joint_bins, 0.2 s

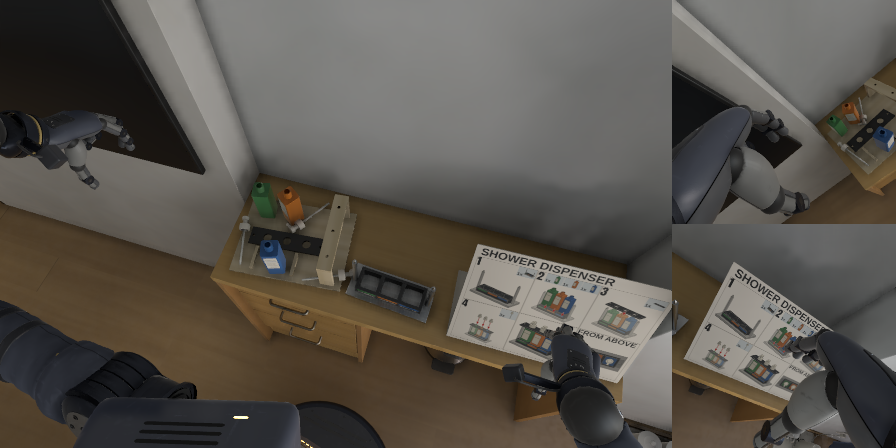R joints 81 92 -86 133 -121 60 -130, 430 -350 1143, 0 0 -100, 100 0 0, 96, tips 15 -12 123, 21 106 124, 4 106 125, -13 107 122, -28 104 102. L joints -36 86 82 110 92 -99 16, 383 476 1382, 0 0 -100, -100 0 0, 75, tips 15 -2 125, 24 -92 126, 6 -92 125, -10 -40 66, -22 -39 60. Torso joints 861. Base. Camera 157 -108 1995, 40 24 -89, 42 -90 -6

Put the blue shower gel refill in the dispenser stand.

128 128 128 128 128 128 128 255 128 128 128 128 128 128 128 128 128 128 128 128 128 128 128 127 126 127 129 126 133 127 199 128 128 128 128 128 128 128 128 128 128 128 128 128 128 128 128 128 128 128
